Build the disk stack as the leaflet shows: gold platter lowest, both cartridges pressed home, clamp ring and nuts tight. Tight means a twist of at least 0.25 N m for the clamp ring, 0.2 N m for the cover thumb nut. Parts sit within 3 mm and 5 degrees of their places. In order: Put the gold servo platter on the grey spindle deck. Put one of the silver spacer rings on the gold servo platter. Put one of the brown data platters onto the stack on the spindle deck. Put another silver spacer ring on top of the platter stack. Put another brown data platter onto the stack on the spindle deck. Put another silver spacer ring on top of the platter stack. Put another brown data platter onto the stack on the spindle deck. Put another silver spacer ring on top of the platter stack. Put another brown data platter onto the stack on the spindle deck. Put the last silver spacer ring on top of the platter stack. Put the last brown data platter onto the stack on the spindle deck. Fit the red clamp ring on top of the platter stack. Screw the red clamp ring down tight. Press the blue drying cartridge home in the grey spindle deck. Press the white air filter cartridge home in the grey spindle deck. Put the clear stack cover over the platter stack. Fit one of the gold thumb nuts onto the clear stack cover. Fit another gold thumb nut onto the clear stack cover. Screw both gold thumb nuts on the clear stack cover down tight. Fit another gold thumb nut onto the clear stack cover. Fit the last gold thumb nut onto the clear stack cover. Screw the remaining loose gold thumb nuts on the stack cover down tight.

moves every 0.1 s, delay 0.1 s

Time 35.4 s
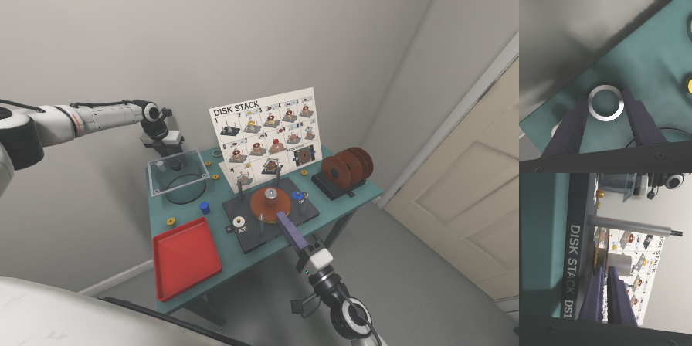C545 R515615321453499588500400499006e579611193 L414627390501598519600500496050e400539306 E515545

L500499500
L500493500
R501499500 L500485500
R503499495 L500471500
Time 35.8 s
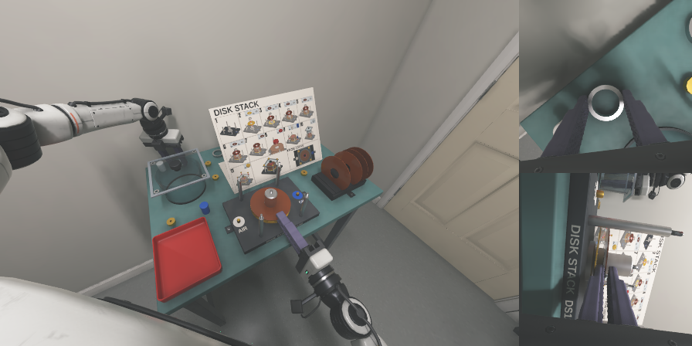C545 R516615321453499589500400499006e580611193 L414624390501598519600500496050e399537306 E515545

R506500488499500500500e497496484 L501459499e495480496
R511500480e492493473 L501449497e495476494
R517498478498501502500 L501446495e494477493
R522494487494504507500 L503456489e490481489
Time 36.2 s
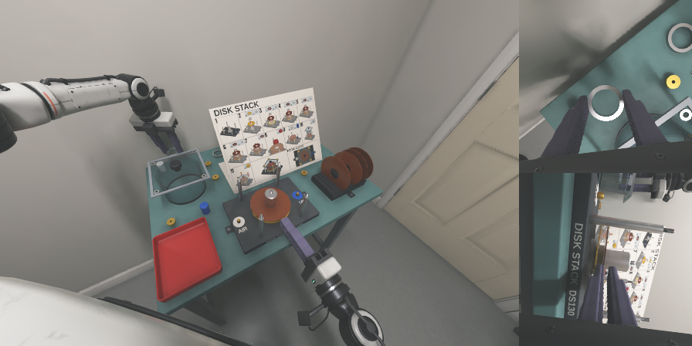C545 R520615313454501589501400501006e579608184 L415603389501598520600500496050e396528303 E515545

R527490500489506511512 L506470482
R534487513483508516500 L506483482
R540488520478510519500 L505492486
R541488523476511521500 L508495483
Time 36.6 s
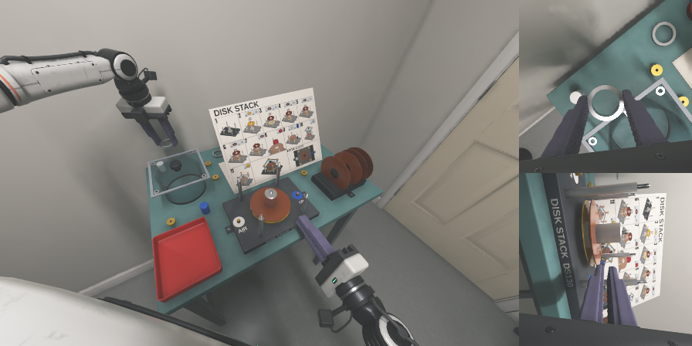C545 R534610317463513592525406523012e609596199 L417594382500598519600500496050e391524298 E515545

R542487524474511522500 L514492478
R542485523474511523500 L515492480
R541485523475511523500 L514494487
R540485523475511523500 L516496490
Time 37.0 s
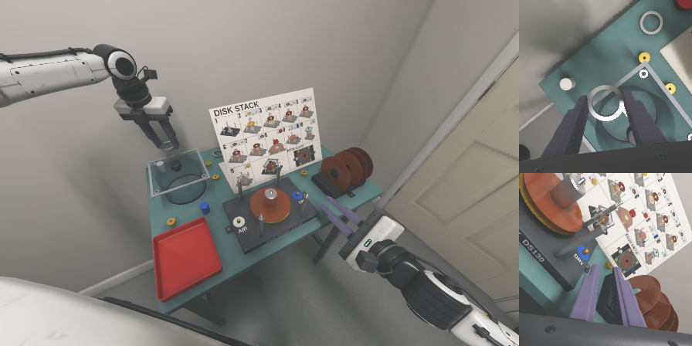C545 R553603328470536588559434547018e624579213 L423591374500598520600500496050e387523294 E515545

R539485522475511522500 L520496490
R537484520476511522500 L529496487e504494502
R537484520476511522500 L541497481e508491505
R532488521478510520500 L549498477e512490508
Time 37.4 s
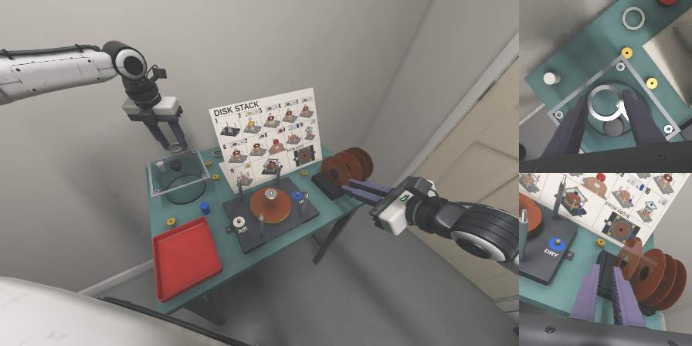C545 R570597337469557576582476551018e630564222 L435590368500598520600500496050e389521295 E515545

R519495522483508516500 L553498475e516490511
R507503521489505511500 L555499475e519491513
R500507516 L555499475e523491515
R498507509499501501500 L555499474e527489515
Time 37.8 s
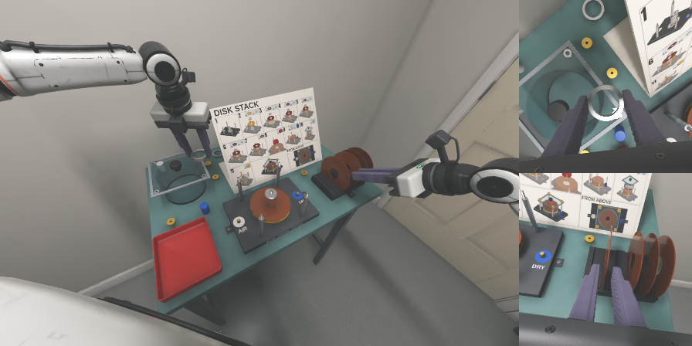C545 R575597346464564568588500547018e628564231 L459589357500598520600501496050e398516301 E515545

R498504504 L555499474e531490516
L555498475e534489515
L555499475e538489514
L554499474e541491513
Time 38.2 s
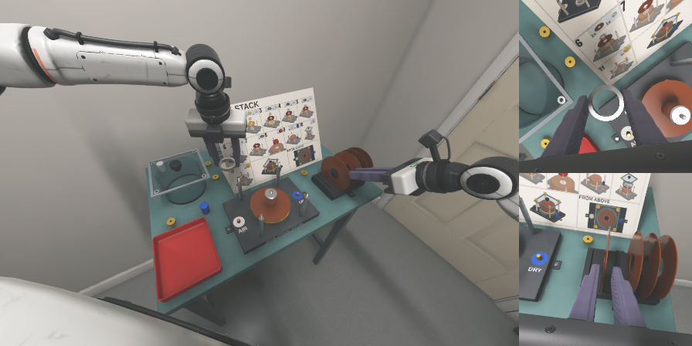C545 R575598347465564568589500546018e628564232 L483588346500598519600501496050e413511308 E515545

L554500475e544493512
L551502477e543494509
L544507480
L532513485
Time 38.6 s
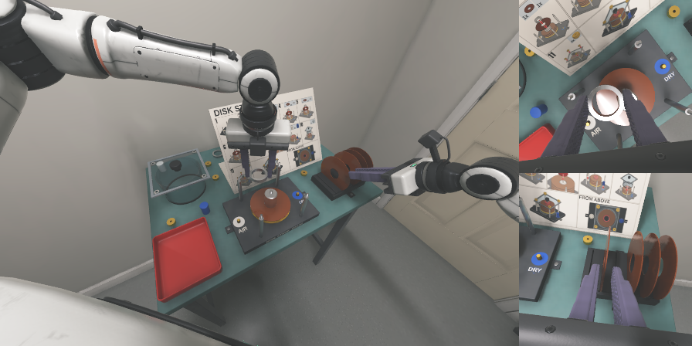C545 R575598347465564568589500546018e628564232 L503589336500598519600501496050e428509311 E515545

L517522492
L507526497
L502522499
L500514500
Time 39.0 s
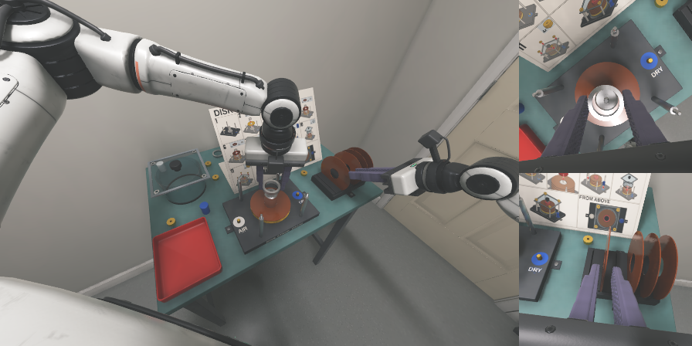C545 R575598347465564568589500546018e628565232 L510600333501598519600500496050e437514314 E515545

hold
hold
L500500500
hold
R499501501 L500502500
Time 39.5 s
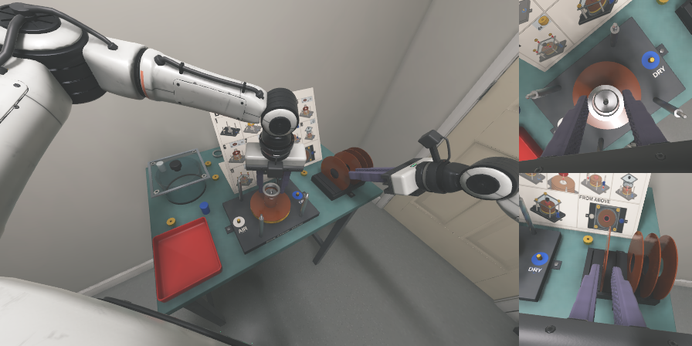C545 R575598347465564568589500546018e628565232 L510601333501598519600500496050e437514314 E515545

R498503503 L500505500
R497506506 L500510500e503502501
R496509508 L500515500e503503501
R496510509 L500519500
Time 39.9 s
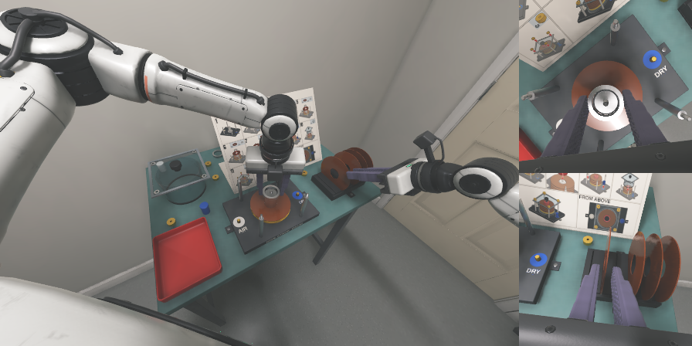C545 R574600349465564568589500546018e626566234 L510605333501598519600500496050e438516315 E515545

R496508507 L500524500
R498505505500500500482 L500524501500500500515
L500517500
L500509500
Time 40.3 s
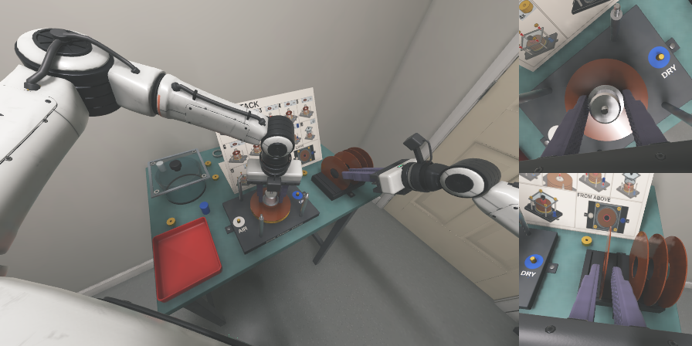C545 R573602351464564568589500547018e625567236 L510614333500598519600500496050e440520316 E515545

hold
R500500500
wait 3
R500497500 L500497500
R500491500 L500491500
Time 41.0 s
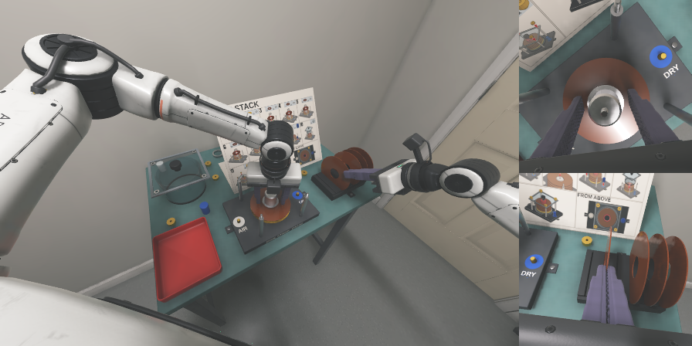C545 R573602351464564568589500547001e625567236 L510615333500598519600500496065e440521316 E515545

R500481500501500501500 L500480500
R500471499504500502500 L500466500e495481495
R501460498508500504500 L497457501500501500500e491477493
R502448497513500507500 L491454504501502500500e483477491
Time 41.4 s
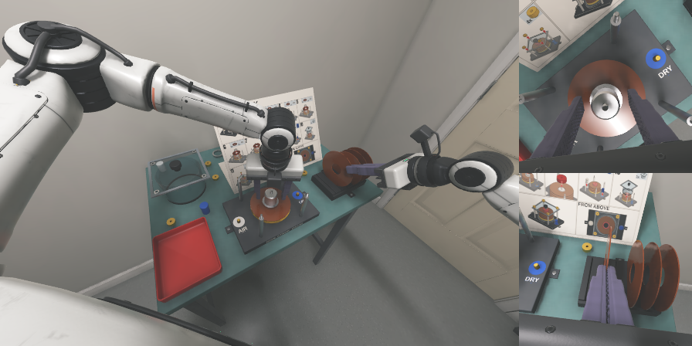C545 R572593351463561570589500546001e627565234 L510604333501598519600500496065e437514314 E515545

R498446495517499506500 L479462509502504500500
R491455492519498500500 L465475515504508499500
R480473488521496492500 L454486520505510498500
R466492483523493482500 L448492524506511499500
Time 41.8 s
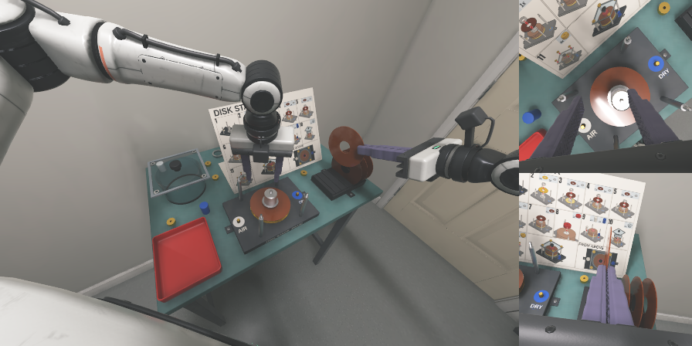C545 R571574349459542581588494547001e629562228 L501590337503597523599499489065e426509311 E515545

R455506478524492474500e491527491 L446495525506512499500e443509479
R449512476525492470500e482542494 L446495524506512499500e445511474
R449514476526492468500e476547494 L446496524506512499500e449516472
R449514475527492468500e474544493 L446497527506511499500e455519471
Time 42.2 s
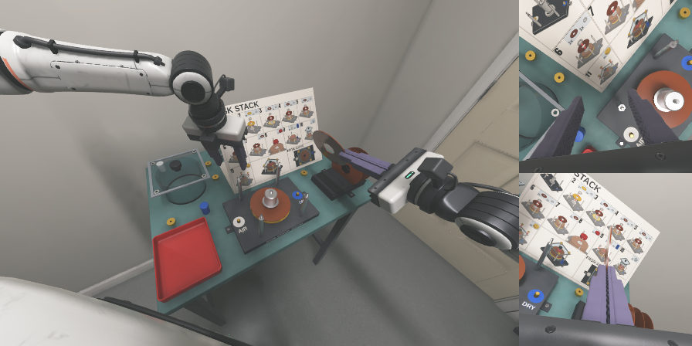C545 R550575338462524589568442545001e623579222 L475587349512594531595498469065e395516299 E515545

R448515474527492468500e473539492 L449498531505510499500e464518475
R447514474526492468500e471536491 L453501536504508500500e477516482
R449515476524492469500e471531490 L458505542503506500500e489511492
R456517479522493473500e475525489 L464509547502503500500
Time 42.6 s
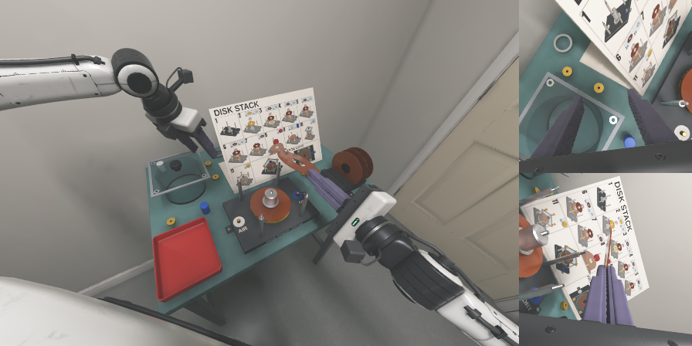C545 R528582327458507591526405519001e611595218 L453587363518592535590499456065e384523291 E515545

R468522484516495481500e480519487 L469510550502501501500
R483530491509497490500e482516482 L472511552501501501500
R493531496504499495500e484512480 L478514551
R498525499e488508484 L488520547
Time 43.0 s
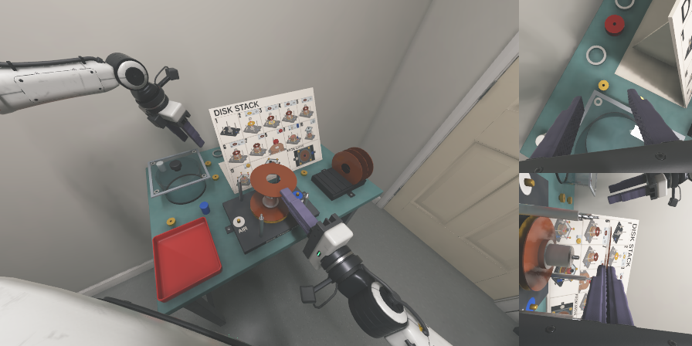C545 R516593321454500589501400500001e602602211 L439592385519592535589499454065e390525298 E515545

R500515500e492505490 L502525540
Re497502496 L515531531
R501502500 L525533525
L529534521
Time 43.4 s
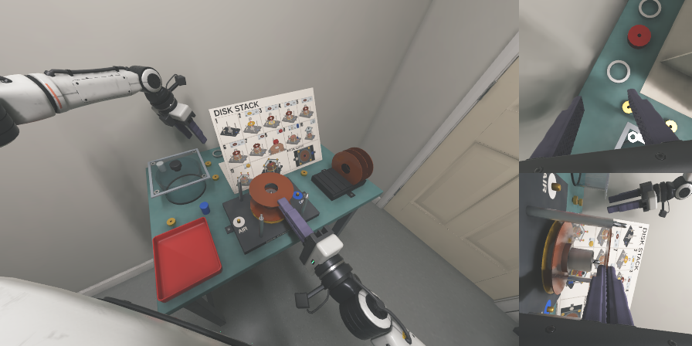C545 R515598321454500589500400500001e600604208 L440602399519592535589499454065e401529306 E515545

L528534518
L524533514
R500499500 L518528511
L511521507
